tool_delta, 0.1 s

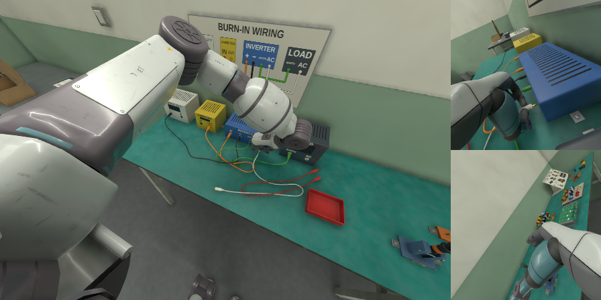R 591 321 -98, -2 19 98, 99 13 -1, 119, tips 21 -14 152, 30 130 154, 6 130 155. L 174 590 481, 7 98 17, 92 0 -40, 0, tips 24 -45 133, 27 -71 136, 9 -56 78. Base. Head 26 51. Camera 624, 0 77 63, 100 0 0

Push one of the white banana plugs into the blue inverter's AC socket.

R500500500t500500500 L504500501500500500500t503481489i504521487m500500500 B500500500
